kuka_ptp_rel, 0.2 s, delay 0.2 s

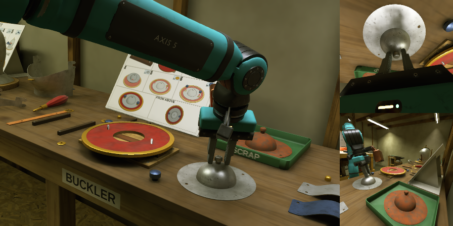R joints 2 -12 118 16 64 -60, 566 34 55, 18 24 -95, -79 62 0, 27. Camera 58 -403 342, 61 74 -28, 79 -61 7

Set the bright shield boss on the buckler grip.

PTP_REL {A1 -0.20, A2 -0.26, A3 -0.82, A4 -0.17, A5 0.98, A6 0.53}
GRIP(0.1)
